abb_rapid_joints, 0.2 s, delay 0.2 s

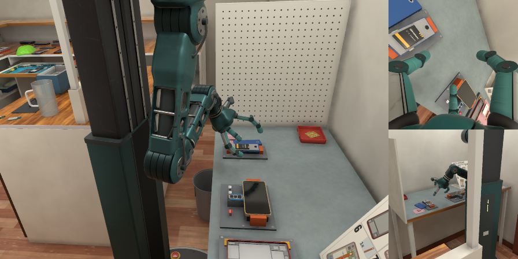R joints -82 -27 145 -6 -78 116, 220 208 116, 69 13 -71, 52 -78 35, 103, tips 0 -60 153, 52 30 153, -52 30 153. Torso joints 701. Base. Camera 316 -682 629, -27 84 -47, 96 28 -4
MoveAbsJ [-81.8,-27.4,144.6,-6.2,-78.2,116.1], vmax, fine, tool0;
g_MoveTo 103.2;
Set_thumb [0.0,-59.6,152.7];
Set_index [52.0,30.0,152.8];
Set_middle [-52.0,30.0,152.5];
Set_torso [701.4];
Set_base [0.0,0.0,0.0];

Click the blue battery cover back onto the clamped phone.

MoveAbsJ [-74.6,-9.5,137.8,5.6,-95.9,113.1], vmax, fine, tool0;
g_MoveTo 72.3;
Set_thumb [0.0,-44.4,152.8];
Set_index [36.9,21.1,152.8];
Set_middle [-36.1,20.6,152.5];
